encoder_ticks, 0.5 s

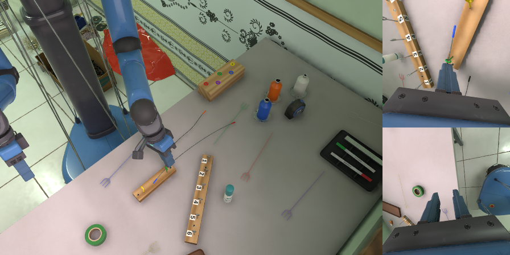R joints 3 -4 130 0 -107 -108, 441 -235 172, 32 -2 -95, -91 -27 -31, 30. L joints -12 8 95 -11 -85 123, 554 160 65, 34 13 -93, -87 -34 -36, 0. Torso joints 725. Base. Camera 1007 18 995, -49 24 -84, 47 89 -1
2084,2001,3532,2050,827,814,30,1911,2144,3129,1918,1076,3442,0,725,0,0,2048

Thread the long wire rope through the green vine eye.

2084,2001,3532,2050,827,814,30,1909,2145,3128,1917,1075,3445,36,725,0,0,2048
